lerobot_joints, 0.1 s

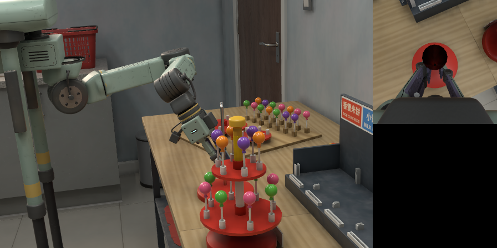R joints -13 98 86 120 111 86 97, 625 -360 81, 46 -21 -86, -42 -91 0, 16. Torso joints 616. Base. Camera 358 -1520 544, 14 95 -28, 98 -17 -6
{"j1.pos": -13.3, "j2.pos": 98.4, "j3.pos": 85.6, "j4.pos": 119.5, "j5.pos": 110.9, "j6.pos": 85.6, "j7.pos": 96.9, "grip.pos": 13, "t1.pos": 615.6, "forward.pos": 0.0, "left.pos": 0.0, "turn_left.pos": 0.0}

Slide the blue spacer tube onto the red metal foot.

{"j1.pos": -13.2, "j2.pos": 96.6, "j3.pos": 88.1, "j4.pos": 120.0, "j5.pos": 113.7, "j6.pos": 84.5, "j7.pos": 96.0, "grip.pos": 7, "t1.pos": 615.6, "forward.pos": -0.1, "left.pos": 0.0, "turn_left.pos": 0.0}
